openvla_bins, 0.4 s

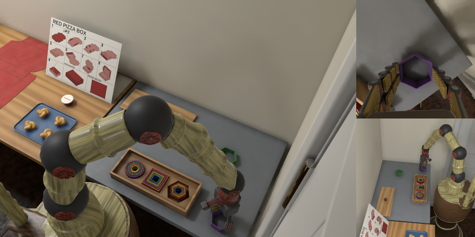R 161 370 1263, -1 63 78, 38 72 -58, 69. Base. Camera 1253, 0 -63 -78

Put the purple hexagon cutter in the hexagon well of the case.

111 91 101 128 125 125 124 128 128 128
